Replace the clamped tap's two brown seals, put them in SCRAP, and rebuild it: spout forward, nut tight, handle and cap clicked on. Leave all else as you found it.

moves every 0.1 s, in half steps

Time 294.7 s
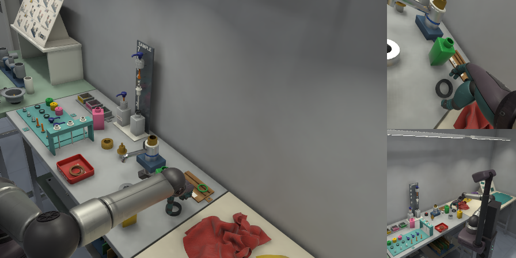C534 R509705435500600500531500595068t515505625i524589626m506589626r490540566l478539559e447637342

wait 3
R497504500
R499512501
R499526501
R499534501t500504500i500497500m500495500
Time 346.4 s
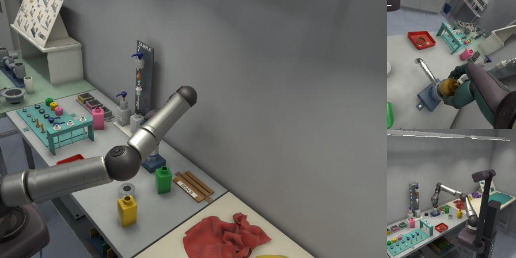C534 R482680495500600500409500542043t515517624i524575625m506576625r490540561l479539555e468646411

R499498499501596499500r500501497l500501498
R499498499501624499500
R499498499501638499500e469418369
R499498499503644500500r500501499l500501499
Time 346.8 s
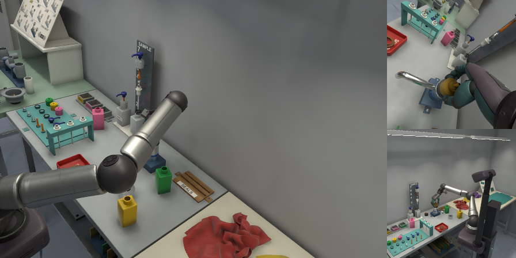C534 R482680495500600499442501582043t515517624i524575625m506576625r490541558l479540553e467638392

R499498499503644500500
R499500499503642500500e388336481
R497500500500638500500r499501499l500501499
R499502499500634500500
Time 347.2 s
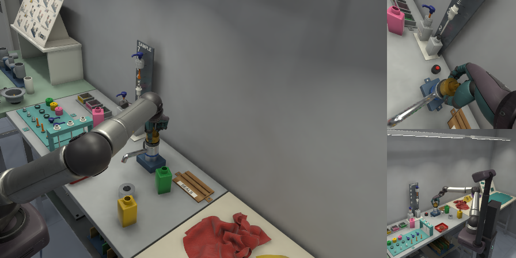C534 R482680496500600499528501596043t514517624i524575625m506577625r490542557l478541552e451614385

R499500499501632499500t502515498m500492498r500501499e350370602
R500498497501632499500
R500498497501636499500e406450612
R500498497500640497500
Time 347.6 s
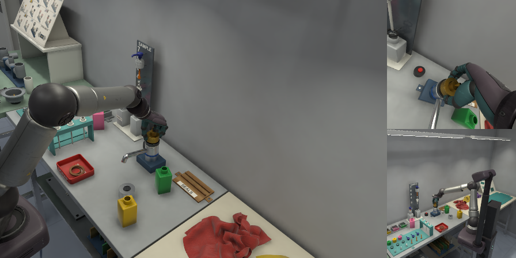C534 R482680496499600500585501552043t514518624i524576625m507577625r490542556l478542551e430596402

R500498497500646497500
R500498497497648497500e504534619
R500498497499648499500
R499498499499646499500t501512498m500493499
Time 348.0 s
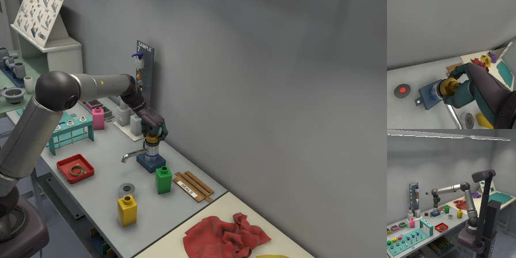C534 R482680496499600501596501474043t515517624i524576625m507577625r490542556l478542551e428599420

R497498497499628499500t501505500i500498500m500497500e528568605
R497498497499600499500t500499500i500501500m500501500
R497498497497548500500t500498500i500503500m500503500
R497498497497494500500t500496500i500505500m500505500
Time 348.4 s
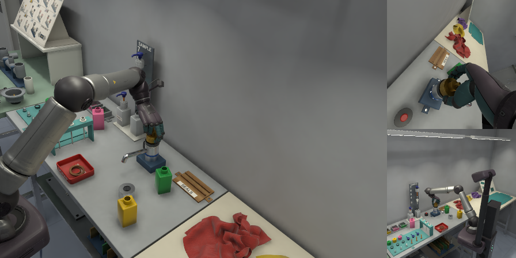C534 R482680496500600500564500423047t515516625i524577625m507578625r490542556l478542551e431608434

R497498497500438500500t500495500i500506500m500506500r500500503l501498502
R500498497500394500500i500504500m500503500r500499504l500499503e479444418
R500498497500368500500t500498500r500497504l501498506
R499498499500356500500r500499505l500499504
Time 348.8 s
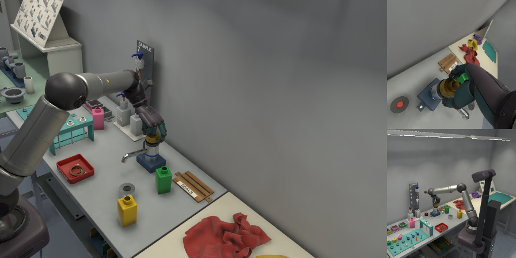C534 R482680496500600500591500459056t515511625i524583625m507583625r490541560l478540554e429601424

R497500497500354500500e484454382
R496500499501352499500r500500504l500500502
R497500497503356500500e527494385
R499498499503362500500l500500502
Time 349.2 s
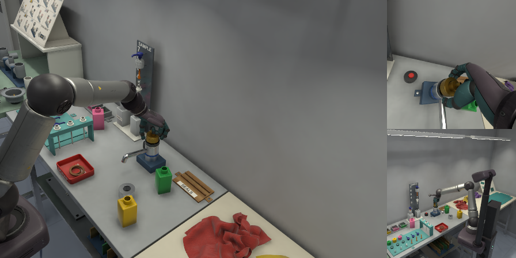C534 R482680496499600499596501529057t515511625i524583625m507583625r490540564l478540557e428596406

R500496497503368500500r500500502e599558385
R501494499503372500500
R504492498506370500500l501499501
R504490498504366501500e653670427
